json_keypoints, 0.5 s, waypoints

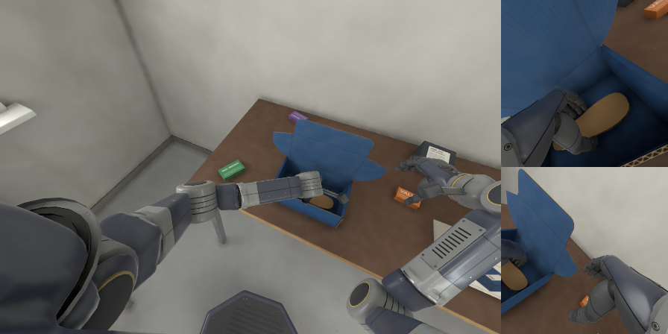R 525 -290 1016, 21 7 -97, 96 17 22, 81, tips 15 -1 124, 21 95 126, 4 95 125, -12 95 122, -27 94 107. L 560 -75 799, 0 0 -100, -98 18 0, 54, tips 15 -10 124, 21 -79 126, 4 -78 126, -12 -77 122, -28 -74 109. Base. Camera 106 21 1482, 59 18 -79, 30 -96 0
{"right": {"points": [499.3, -299.2, 1132.7, 476.3, -299.1, 1004.6, 573.1, -281.5, 1027.0], "thumb": [14.8, -0.8, 124.2], "index": [21.3, 95.3, 125.6], "middle": [3.7, 94.9, 125.1], "ring": [-12.2, 95.4, 121.8], "little": [-27.0, 94.1, 106.9]}, "left": {"points": [560.7, -75.4, 919.2, 523.9, -68.9, 799.3, 596.8, -81.9, 799.1], "thumb": [15.3, -9.6, 124.3], "index": [20.5, -78.9, 125.5], "middle": [4.4, -78.3, 125.7], "ring": [-12.1, -77.2, 121.8], "little": [-27.5, -74.5, 109.5]}, "base": [0.0, 0.0, 0.000]}

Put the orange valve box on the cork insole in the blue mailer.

{"right": {"points": [541.0, -375.1, 1079.7, 504.6, -369.3, 954.4, 607.0, -375.6, 967.0], "thumb": [14.9, -2.3, 124.0], "index": [21.2, 96.2, 125.5], "middle": [3.8, 96.1, 125.0], "ring": [-12.1, 96.3, 121.7], "little": [-26.9, 95.0, 106.6]}, "left": {"points": [552.7, -68.9, 982.7, 504.7, -60.7, 861.1, 607.7, -78.6, 864.3], "thumb": [15.3, 3.6, 124.4], "index": [20.7, -96.9, 125.6], "middle": [4.4, -96.6, 125.7], "ring": [-12.2, -97.5, 121.8], "little": [-27.7, -96.2, 106.9]}}
